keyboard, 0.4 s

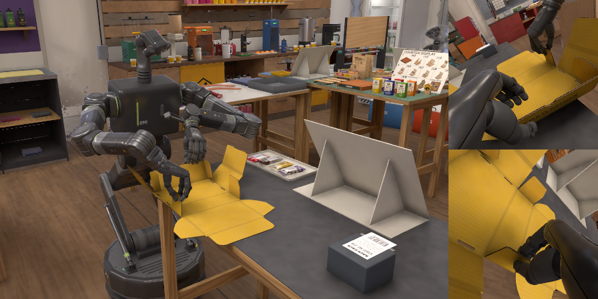R -160 583 1229, 7 99 -13, 89 0 45, 0, tips 16 39 124, 21 51 126, 4 54 125, -12 47 120, -28 49 109. L -149 557 1505, -15 90 -40, -41 31 86, 38, tips 15 -20 124, 21 -73 125, 4 -73 125, -12 -74 122, -27 -76 109. Base. Camera 643, -1 32 95, 100 2 0

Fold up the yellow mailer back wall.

R> thumb -1 -1 0 ring 0 -2 -1 L> d6 f24 s9
